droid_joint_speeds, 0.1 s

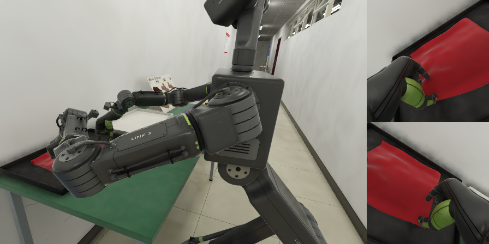R joints 65 34 -70 92 42 -72 67, 589 -128 838, 0 16 -99, 99 -13 -2, 24, tips 15 20 125, 15 74 126, 6 43 74, -10 40 66, -21 39 60. L joints 68 23 -72 78 47 -63 51, 616 56 824, -4 -15 -99, -99 12 2, 23, tips 15 -20 125, 15 -73 125, 6 -44 74, -10 -40 66, -21 -39 60. Torso joints 359. Base. Camera 71 618 1235, 18 -93 -33, -98 -21 6

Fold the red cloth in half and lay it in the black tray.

[-0.11, -0.05, -0.03, -0.10, -0.10, 0.13, 0.01, 0.75, 0.000, 0.000, 0.000, 0.000, 0.000, 0.000, 0.000, 0.000, 0.000, 0.000, 0.000, 0.000, 0.000, 0.000, 0.000, -0.04, 0.00, 0.00, -0.04, -0.02, 0.05, -0.02, 0.76, 0.000, 0.000, 0.000, 0.000, 0.000, 0.000, 0.000, 0.000, 0.000, 0.000, 0.000, 0.000, 0.000, 0.000, 0.000, 0.000, 0.000, 0.000, 0.00]
